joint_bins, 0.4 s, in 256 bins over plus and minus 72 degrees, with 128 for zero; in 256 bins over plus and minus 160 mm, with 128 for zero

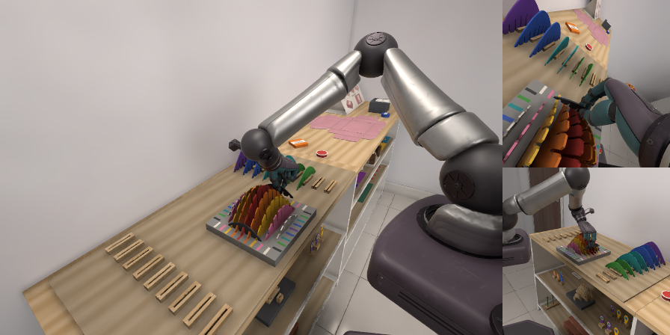R joints 23 62 65 107 -89 97 151, 490 47 98, 3 -9 -100, 26 -96 10, 0, tips 16 40 124, 23 53 125, 7 53 125, -10 42 56, -22 42 51. Torso joints 663. Base. Camera 14 503 524, 71 -52 -48, -61 -79 -5

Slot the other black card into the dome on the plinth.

128 128 128 128 128 128 128 0 128 128 128 128 128 128 128 128 128 128 128 128 128 128 128 128 128 128 128
